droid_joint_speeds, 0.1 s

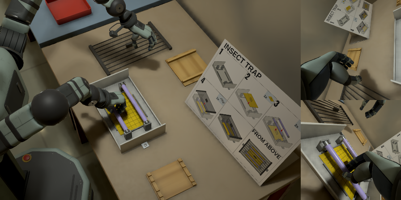R joints 129 -3 54 112 32 12 -13, 429 89 49, -1 0 -100, 79 61 -1, 12, tips 13 24 104, 17 49 106, 3 47 105, -11 44 103. L joints 151 51 29 108 43 -5 -45, 529 312 146, -1 0 -100, -99 11 1, 39, tips 12 -13 105, 18 -65 105, 3 -65 105, -11 -66 102. Torso joints 631. Base. Camera 565 -700 1204, 0 58 -81, 100 1 0

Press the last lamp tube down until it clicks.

[0.02, 0.02, 0.00, -0.02, -0.01, -0.04, -0.03, 0.84, 0.000, 0.000, 0.000, 0.000, 0.000, 0.000, 0.000, 0.000, 0.000, 0.000, 0.000, 0.000, 0.17, 0.42, -0.29, -0.09, -0.17, -0.33, -0.94, 0.52, 0.000, 0.000, 0.000, 0.000, 0.000, 0.000, 0.000, 0.000, 0.000, 0.000, 0.000, 0.000, 0.000, 0.000, 0.000, 0.00]
